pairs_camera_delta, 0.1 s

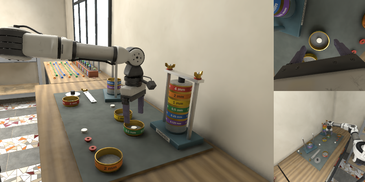R -10 92 748, 1 96 28, -49 25 -83, 94. Base. Camera 1264, 5 -95 -30

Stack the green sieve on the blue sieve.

position x=+2 y=+9 z=+3 rotation rx=+1.4 ry=+2.4 rz=+3.9
